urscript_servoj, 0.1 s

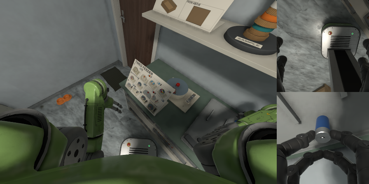R joints 66 40 4 53 153 91 63, 339 -789 72, 14 -32 -94, 92 40 0, 19, tips 18 -17 145, 18 18 146, -18 5 141, -18 -5 141. L joints 4 -64 90 91 110 160 -164, 325 211 180, 0 0 -100, 0 -100 0, 126, tips 18 74 147, 18 -74 147, -18 -74 147, -18 74 147. Torso joints 749. Base. Camera 100 1 781, 53 3 -85, 6 -100 0
servoj([1.1570, 0.6904, 0.0780, 0.9186, 2.6694, 1.5892, 1.1044]) # right
rq_move(217) # right
set_thumb([0.018, -0.017, 0.145]) # right
set_index([0.018, 0.018, 0.146]) # right
set_middle([-0.018, 0.005, 0.141]) # right
set_ring([-0.018, -0.005, 0.141]) # right
servoj([0.0626, -1.1088, 1.5676, 1.5819, 1.9124, 2.7889, -2.8623]) # left
rq_move(0) # left
set_thumb([0.018, 0.074, 0.147]) # left
set_index([0.018, -0.074, 0.147]) # left
set_middle([-0.018, -0.074, 0.147]) # left
set_ring([-0.018, 0.074, 0.147]) # left
set_torso([0.749])
set_base([0.000, 0.000, 0.0000])

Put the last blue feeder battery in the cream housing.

servoj([1.0952, 0.5945, 0.1427, 1.0304, 2.6327, 1.6937, 1.0428]) # right
rq_move(246) # right
set_thumb([0.018, 0.004, 0.136]) # right
set_index([0.018, -0.015, 0.130]) # right
set_middle([-0.018, -0.012, 0.132]) # right
set_ring([-0.018, 0.012, 0.132]) # right
set_base([0.000, 0.000, 0.0002])
